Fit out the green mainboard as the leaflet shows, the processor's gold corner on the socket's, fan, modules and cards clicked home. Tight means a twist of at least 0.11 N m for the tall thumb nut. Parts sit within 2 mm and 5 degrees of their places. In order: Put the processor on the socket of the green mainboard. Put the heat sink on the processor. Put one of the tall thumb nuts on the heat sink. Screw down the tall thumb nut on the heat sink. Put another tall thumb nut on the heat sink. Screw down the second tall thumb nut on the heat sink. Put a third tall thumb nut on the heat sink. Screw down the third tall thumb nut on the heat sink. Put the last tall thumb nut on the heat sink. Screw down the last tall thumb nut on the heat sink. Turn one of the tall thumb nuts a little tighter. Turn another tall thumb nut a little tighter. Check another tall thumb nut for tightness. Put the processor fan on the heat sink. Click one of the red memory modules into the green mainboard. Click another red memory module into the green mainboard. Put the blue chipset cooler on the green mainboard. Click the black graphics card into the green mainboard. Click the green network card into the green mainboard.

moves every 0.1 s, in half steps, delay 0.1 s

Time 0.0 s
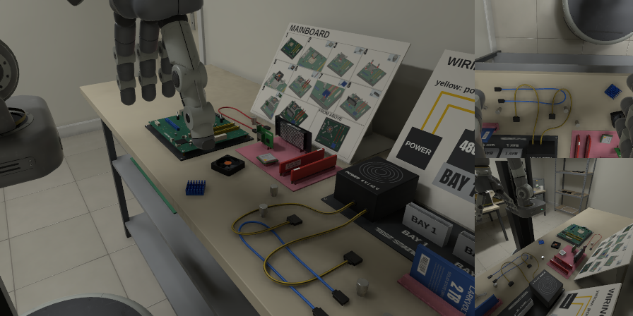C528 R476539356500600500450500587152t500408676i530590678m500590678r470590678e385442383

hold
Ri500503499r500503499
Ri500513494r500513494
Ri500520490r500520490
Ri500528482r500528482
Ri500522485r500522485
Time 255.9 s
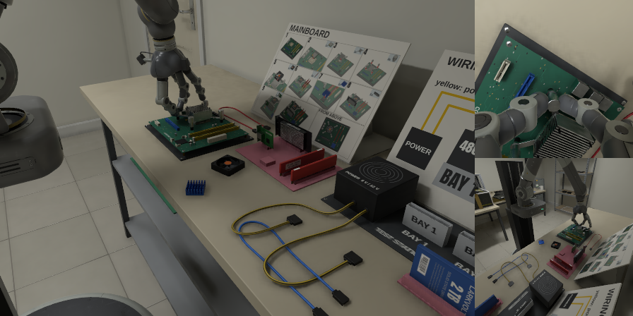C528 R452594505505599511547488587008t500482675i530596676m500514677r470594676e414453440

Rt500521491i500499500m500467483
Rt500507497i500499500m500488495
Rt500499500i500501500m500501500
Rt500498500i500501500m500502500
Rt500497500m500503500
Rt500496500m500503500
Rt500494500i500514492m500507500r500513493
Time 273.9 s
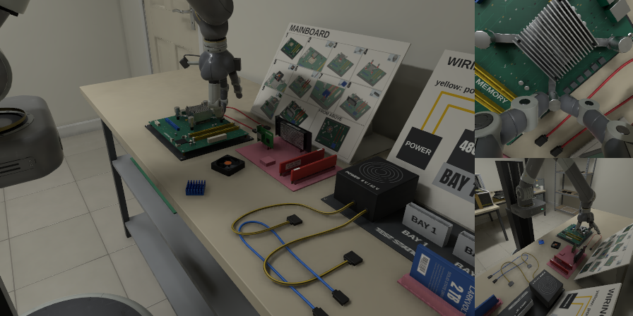C528 R485594496503599512528488595009t500483675i530605672m500515677r470605671e432459435

R499498503500548500500
R499498503500548500500r500495502
R501498502500548500500
R501498502500548500500r500495502
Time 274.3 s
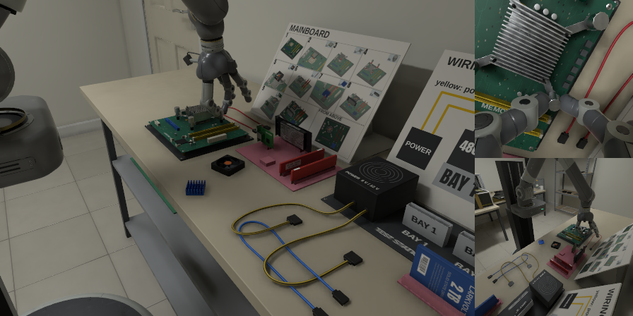C528 R485594496507599510561488578008t500483675i530600675m500515677r470599674e427459439

R501498502500548500500
R501498502500548500500
R501498502499544498500
R501498502499526498500
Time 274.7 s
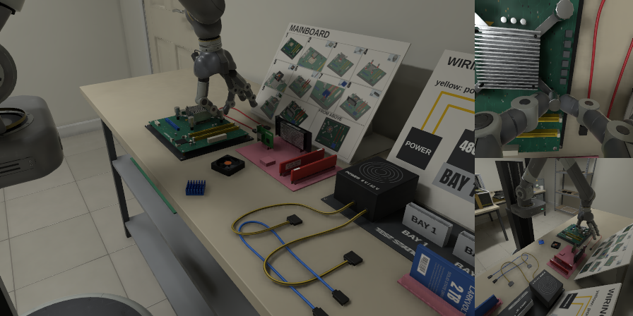C528 R485594497510599506585488552008t500483675i530600675m500515677r470596676e423459443

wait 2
Rt500520491m500469484
Rt500506498m500490497
Rt500499500m500501500
Rt500498500m500502500
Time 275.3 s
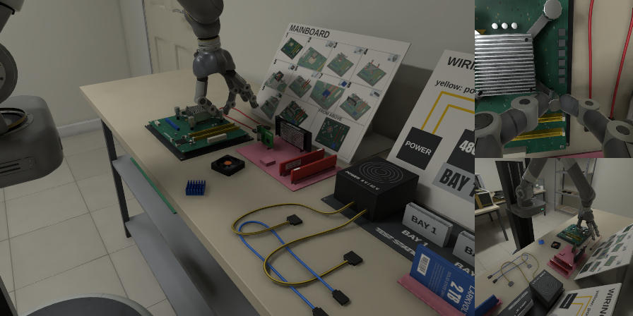C528 R485594497511599505588488545009t500483675i530600675m500516678r470596676e422459445

Rt500497499m500503499
Rt500496499i500502499m500504499r500502499
Rt500494500i500513492m500506500r500514492
Rt500494501i500514491r500517491
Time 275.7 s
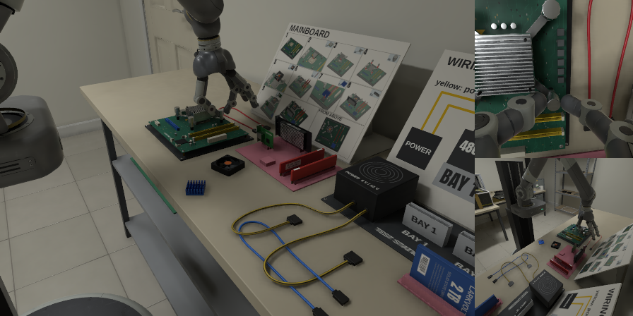C528 R485593497511599506588488545016t500479675i530600675m500519677r470596676e422459445

Rt500496501i500513491r500516490
Ri500512491r500514490
R499500498500490500500i500511491r500513490
R499500498500454500500i500509493
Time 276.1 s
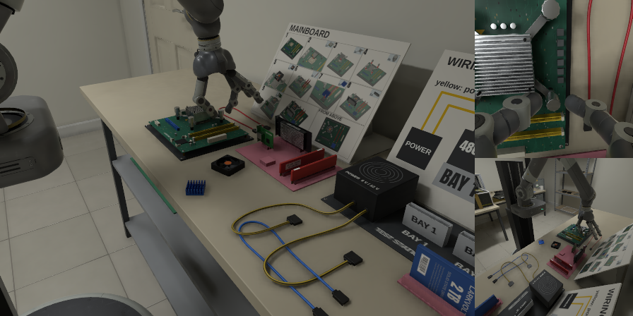C528 R485593497511599505588488545026t500474676i530615665m500523678r470614665e422459445

R501500497501422502500i500505495
R503500497501408502500r500503498
R502500499500406500500i500501499
R500500500500406500500
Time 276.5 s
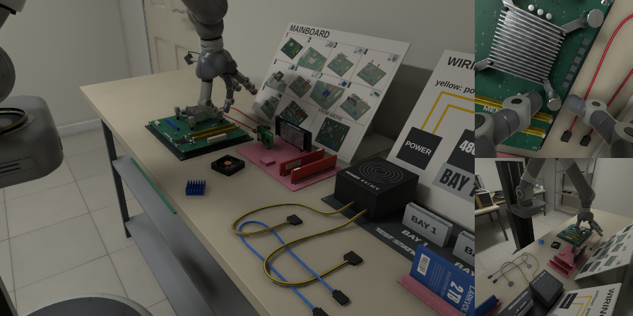C528 R485593496507599510554488583026t500474676i530623658m500523678r470624657e428459439

R502500499501414502500t500505500m500496500
R502500499501450502500
Rt500505500
Rt500505500m500496500
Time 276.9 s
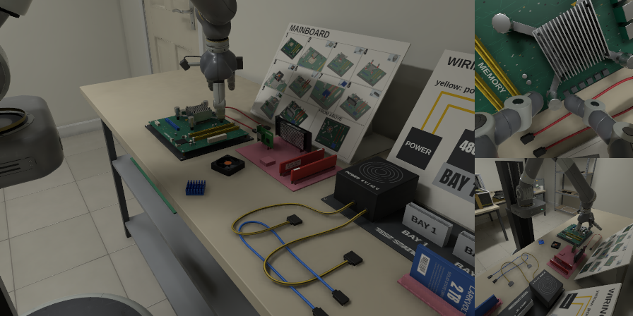C528 R486594496500599512499488599021t500477676i530625657m500521678r470625657e435460433

Rt500505500m500496500
Rt500505500m500496500
Rt500499500m500496500
Rt500506498i500499501m500491497r500499501
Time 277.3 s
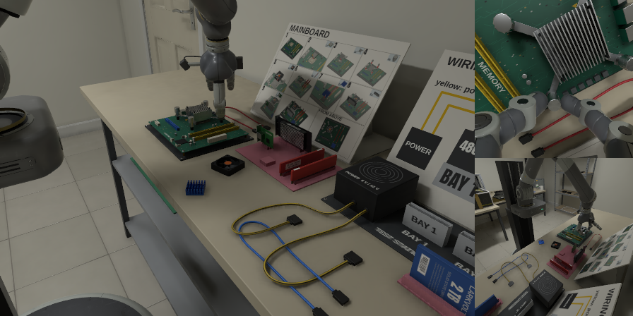C528 R485593496500599512499488599013t500481676i530624657m500517678r470625657e435460433

Rt500518492i500494505m500475488r500496504
Rt500528486i500493506m500462478r500492507
Rt500529484i500492506m500460475r500491507
Rt500529485i500492506m500459475r500492507
R500498500500504500500i500492506r500492506
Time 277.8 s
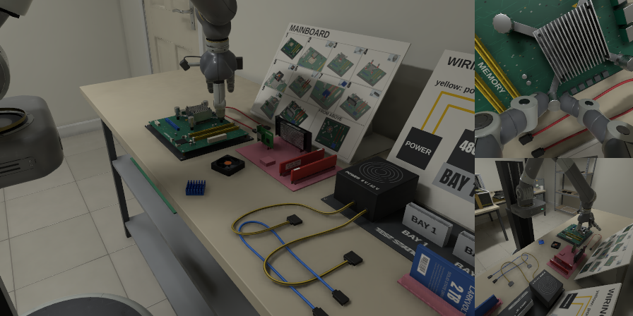C528 R485594496499599512499488599009t500483675i530618662m500515677r470618663e435460433

R500498500500522500500i500492505r500492505e485494512
R500498500500540500500i500492505r500492505
R500498500500546500500i500492505r500493504
R500498500500548500500i500492505r500492505
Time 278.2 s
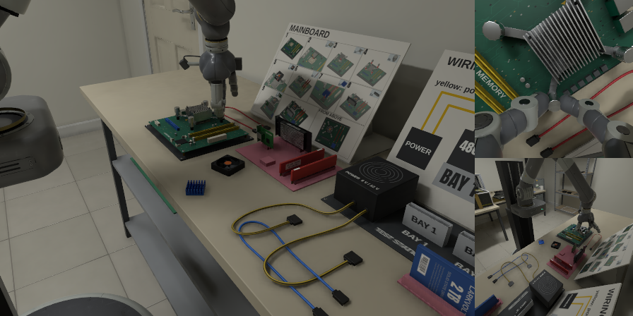C528 R485594496501599512515488598009t500483675i530608669m500515677r470608670e433460435

R500498500500548500500i500492505r500492504
R498498501500548500500i500493504
R498498501499548498500
R497498503499548498500r500496502
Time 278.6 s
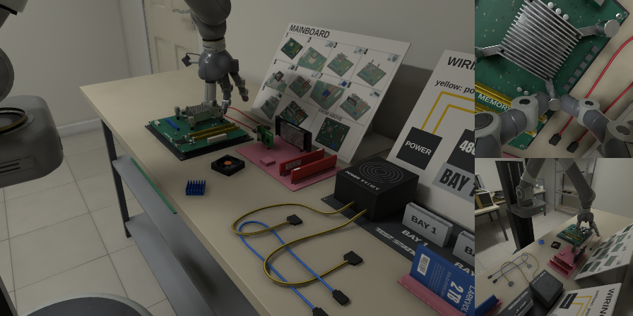C528 R486594496505599510549488586008t500483675i530600674m500515677r470599674e428459439

R495498504502548499500
R496498506502548499500
R496498506500548500500
R495498508500542500500
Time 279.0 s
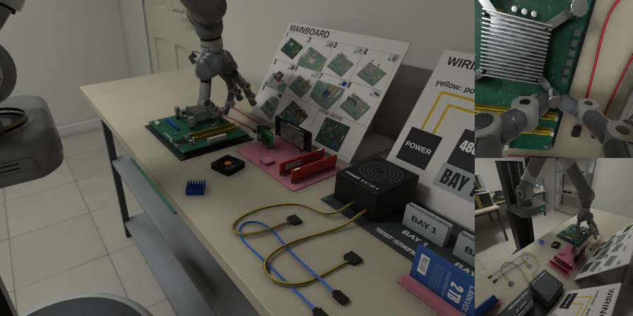C528 R486594496510599508578488562007t500484675i530598676m500514677r470596676e424458443

R495498510500524500500
hold
hold
R500500500500500500500
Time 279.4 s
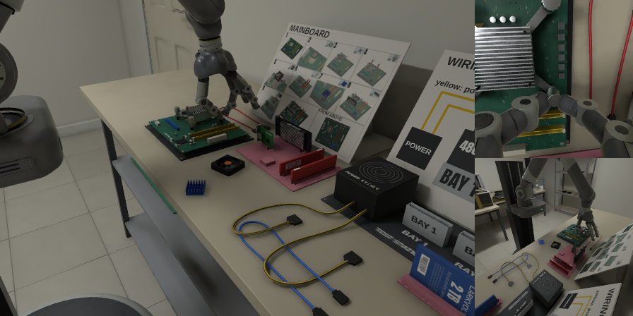C528 R486594495511599505589488545006t500484675i530598676m500513677r470595676e422459445

hold
hold
hold
R500500500500500500500
hold
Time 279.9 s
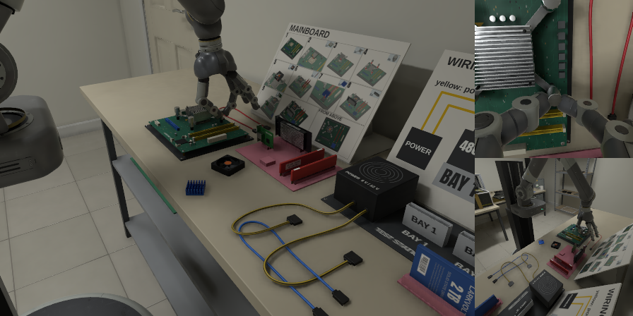C528 R486594495511599505589488545005t500485675i530598676m500513676r470595676e422459445

hold
hold
Rt500524488i500499500m500467480r500499500
Rt500522488m500469480
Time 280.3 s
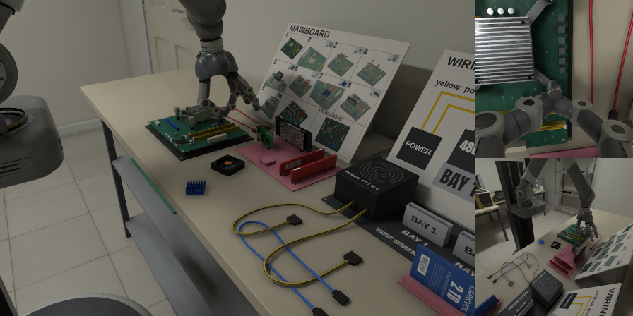C528 R487594494511599504589488544000t500489673i530597676m500506674r470595676e422459445

R493498511t500521488m500470481
Rt500513492i500506497m500479487r500507497
Rt500497499i500517490m500500499r500519490
Rt500484502i500524485m500518504r500519489
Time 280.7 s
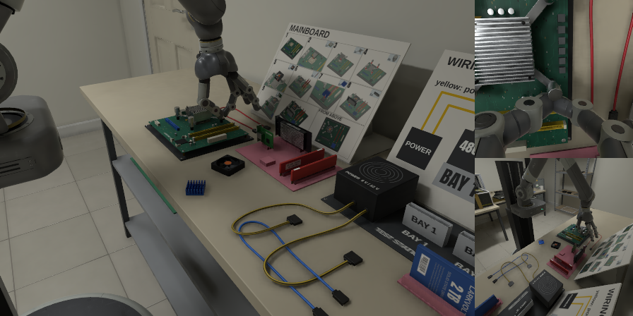C528 R487594494511599504589488544000t500489673i530599674m500507674r470598675e422459445

Rt500482503i500522484m500522505r500516490
Rt500483503i500514489m500522505r500513490
Rt500491502m500510502r500512490
R503500497t500498501i500503497m500501500r500508493
